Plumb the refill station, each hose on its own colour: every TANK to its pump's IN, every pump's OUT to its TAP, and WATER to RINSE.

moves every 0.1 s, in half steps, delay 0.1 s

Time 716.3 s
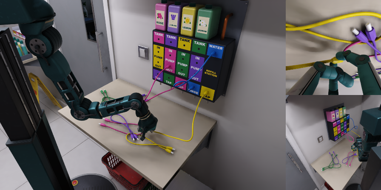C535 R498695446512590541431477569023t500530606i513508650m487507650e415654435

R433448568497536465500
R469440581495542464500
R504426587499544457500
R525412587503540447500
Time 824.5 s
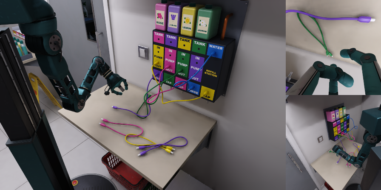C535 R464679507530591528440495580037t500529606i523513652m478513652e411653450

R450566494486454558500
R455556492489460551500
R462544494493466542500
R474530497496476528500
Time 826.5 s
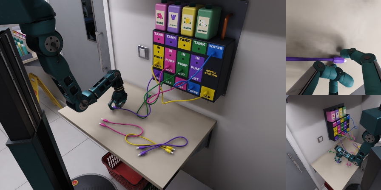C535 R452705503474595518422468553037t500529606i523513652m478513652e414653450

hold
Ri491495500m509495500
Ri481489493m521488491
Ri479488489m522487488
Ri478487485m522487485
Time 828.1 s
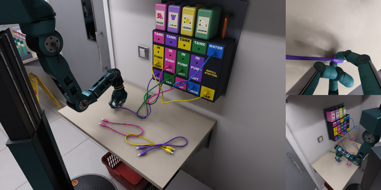C535 R453700503476595519421469554023t500529606i514508650m488507649e415653450

R570398480509512469500
R583398475511514459500
R582390470510514453500
R570384470506512452500
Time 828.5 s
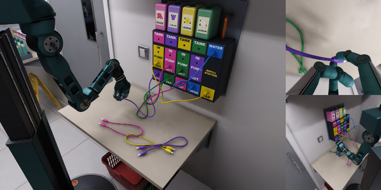C535 R469679499500596527421484559022t500529606i514508650m488507649e417652451

R556376467506514454500
R546374465509520457500
R546378457518530461500
R555386450528540463500
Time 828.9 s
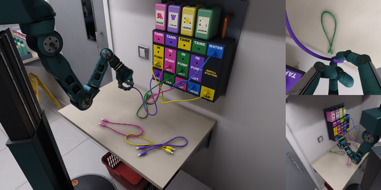C535 R481653492534589531427504568023t500529606i514508650m488507649e420651454

R573404444539550469500
R590420441547552473500
R599428437544548477500
R602430434536540477500
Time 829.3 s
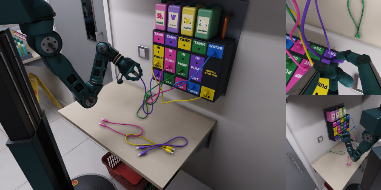C535 R495635483559572537450497587023t500529606i514508650m488507649e426649454

R602432434527534479500
R604438434522532482500
R612452436520534490500
R621474442518540500500
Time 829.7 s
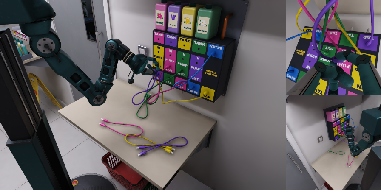C535 R520620467579553531475480595022t500529606i514508650m488507649e444643453

R626504455520546512500
R624528467520548521500
R601540487517542524500
R575540504515534524500
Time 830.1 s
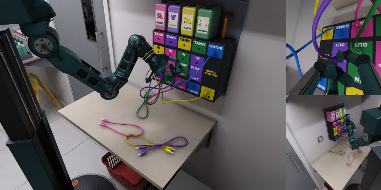C535 R545621458581557513508466594023t500529606i514508650m488507649e460630454

R546530514510520519500
R525518516506510511500
R510508510503502505500
hold
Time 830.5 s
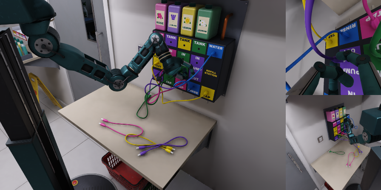C535 R554627460575565507525462589022t500529606i514508650m488507649e466624456

hold
R506500509500496502500
R512500519497494504500
R514500521
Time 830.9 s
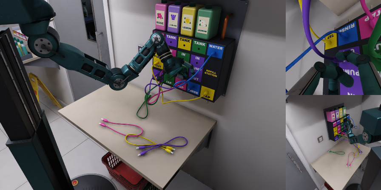C535 R554627460575566508524462589022t500529606i514508650m488507649e466623456

R513500517
R509500514
R508500512
R506500509
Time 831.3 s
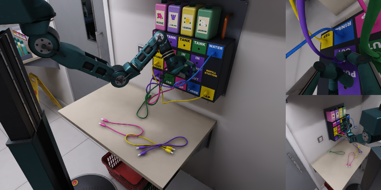C535 R557627464574567508523463590022t500529606i514508650m489507649e468620458

R508500510
hold
R506500509500498500500
hold
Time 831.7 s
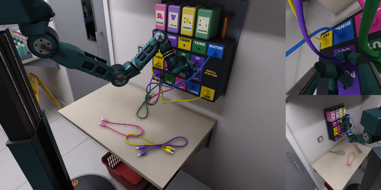C535 R557627464574567508523463590022t500529606i514508650m489507649e468620458

hold
R514502519500498500500
R522504529498496500500
R522504531
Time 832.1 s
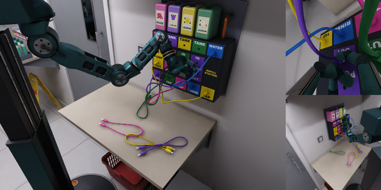C535 R558627465573567508523463590022t500529606i514508650m489506649e469619459

R518504530500494500500
hold
R518506530
hold
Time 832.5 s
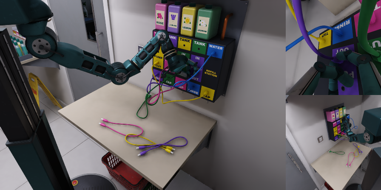C535 R559627466573568509522464591022t500529606i514508649m489506648e470618459

hold
hold
R506504518500498498500
R502502509502502498500
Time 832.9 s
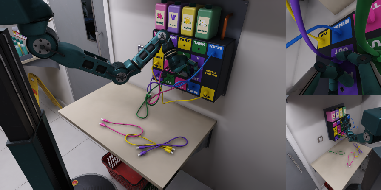C535 R559627466573568509522464591022t500529606i514508649m489506648e469618459

R499500504
R496500499
R496500499500500500500
hold
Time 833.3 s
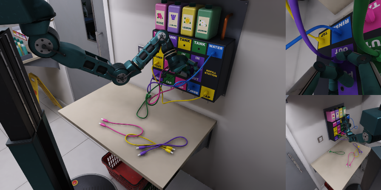C535 R559627466574567509523463590022t500529606i514508649m489506649e469619459

R496500499
hold
Ri494497495m505497495
Ri511506497m489506498
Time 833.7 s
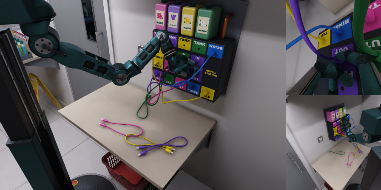C535 R559627466574567509523463590023t500529606i514508649m489507649e469619459

hold
R498498500i511506496m489506497
Ri514508499m490506500
Ri516510502m496502501
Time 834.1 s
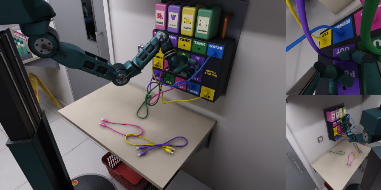C535 R559627465574567509523463590037t500529606i522513645m478513646e469619458

R498504508i515508506m499500502
Ri505503505
Ri495497505
Ri489494503
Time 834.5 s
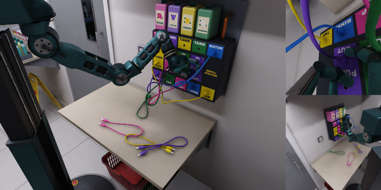C535 R559626465573567509523462590046t500529606i531518650m475514647e469619458

Ri487492501
Ri489494500
Ri492495499
Ri495497500m501499502
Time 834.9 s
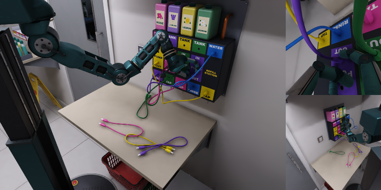C535 R558627466573567509523463590035t500529606i518510652m476514647e469619459

Rm502499503
R498498498i499499500m502499503
hold
R501500496
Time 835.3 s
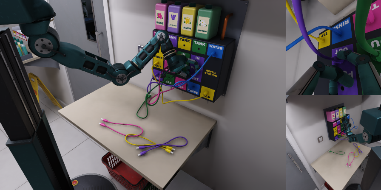C535 R558627466574567509523463590033t500529606i516509652m477513651e469619459

hold
hold
R500498498
Ri499499501m501500501
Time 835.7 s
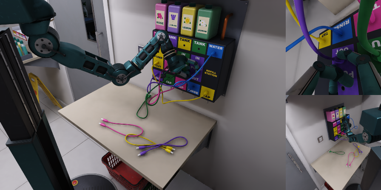C535 R558627466574567509523463590033t500529606i517510653m477513651e469619458

Ri503502501
Ri507504500
Ri510506499m500500501
Ri505503499
Ri500500499
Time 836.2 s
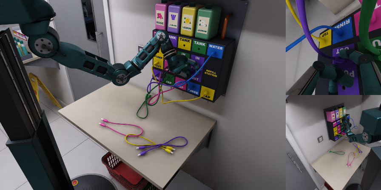C535 R559627465574567509523463590039t500529606i524514653m478513652e469619458

hold
Ri498499500
hold
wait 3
R499502504
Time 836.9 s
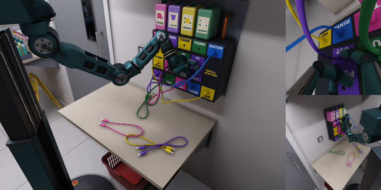C535 R559627466574567509523463590037t500529606i522513652m478513653e469619458

hold
hold
hold
R496486501498500498500
R489466502497498495500i499500500
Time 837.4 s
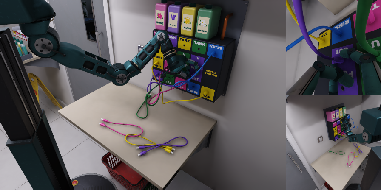C535 R558627466574567509523463590037t500529606i522513652m478513653e469619459

R483434492499498487500
R478408477500502480500
R476404448507514467500
R474418421517530457500
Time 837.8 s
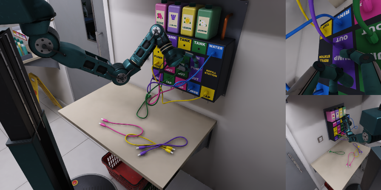C535 R556615464579561509519462590037t500529606i522512652m478513653e469619459

R469450406530542453500
R464478407538546455500
R458502409542550458500i501500500
R451514412544552458500
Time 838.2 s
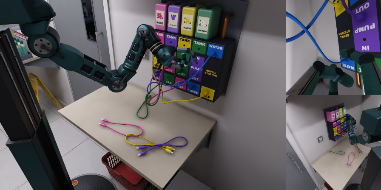C535 R549602444595530492527436572037t500529606i521512652m478513653e462630451

R444522415545552460500
R440528414545552460500
R438536415547552463500
R436544417548552465500
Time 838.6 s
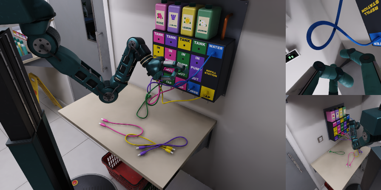C535 R539606428594512467526413542037t500529606i522513652m478513653e453638446

R438552424549554470500
R440562428551556472500
R448572436550556476500
R455582441551556480500
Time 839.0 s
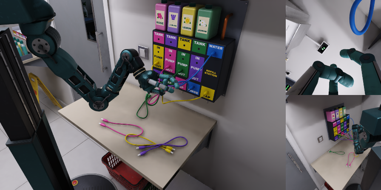C535 R524618409574511434510401496037t500529606i522513652m478513653e441646440

R463592451552558484500
R470598459553560489500
R476600468551562492500
R481600475550562494500
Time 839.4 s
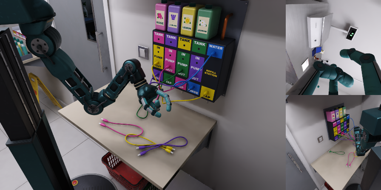C535 R517635400549528418493407464037t500529606i522513652m478513653e439647438

R481598486548562496500
R479594494546566497500
R477584503544568497500
R475578511540568496500
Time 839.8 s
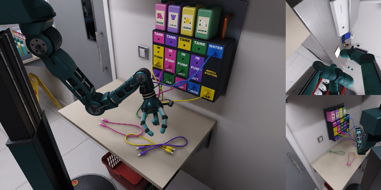C535 R511658396507559419465426443037t500529606i522513652m478513653e444644434

R475572519538570496500
R476570528535570497500
R478566536533572499500
R478568544533572501500
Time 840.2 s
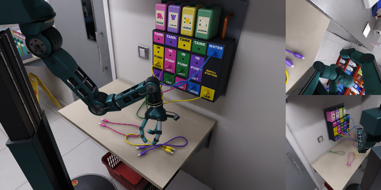C535 R505674401474577442437441450037t500529606i522513652m478513653e448642431

R480570555531572500500
R481572559526570501500
R484568558520560504500
R485560552515548505500
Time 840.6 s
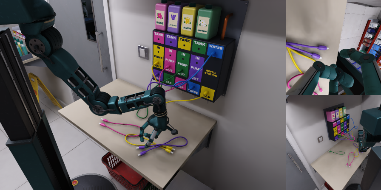C535 R500689414451585478419447476037t500529606i522513652m478513653e449641430

R488544538510532502500
R491528523506520501500
R496512511
hold
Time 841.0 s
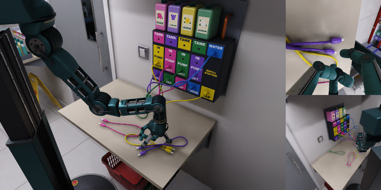C535 R498697421446584494416446491037t500529606i522513652m478513653e449642430

hold
hold
R480506496
R463514492
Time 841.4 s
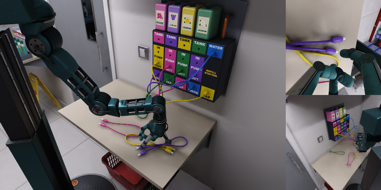C535 R497697421447584494416446491037t500529606i522513652m478513653e447642430

R453520488
R459520489500502500500
R469520493
R482518496
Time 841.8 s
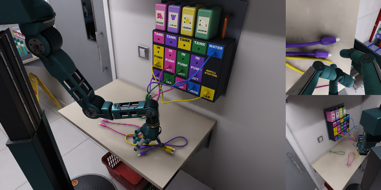C535 R488701419447584494416446491037t500529606i522513652m478513653e439647430

R492518498
R498516500
R500516500
R502514500
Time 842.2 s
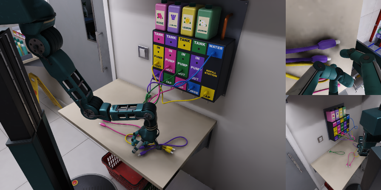C535 R487705419446584494416446491037t500529606i522513652m478513653e438647430

R502512500
R502508500
hold
R500500502
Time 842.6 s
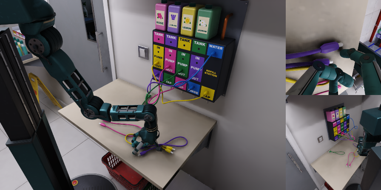C535 R488706419446584494416446491037t500529606i522513652m478513653e439647430

R500500508m501499499
R499500514
R498500518m501499499
R497500516i499500500m500500501
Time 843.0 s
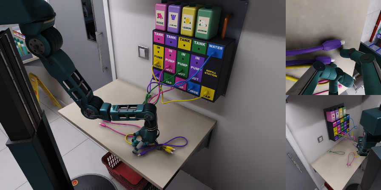C535 R488706421446584494416446491036t500529606i522513652m479512652e438647431

R499500504
R502500492
R517500489m498501500
R530500494
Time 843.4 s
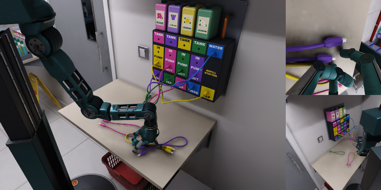C535 R488706421446584494416446491037t500529606i522513652m477513653e439647431

R539500500
R538500504
R538500504m501500500
R534500505i501500500
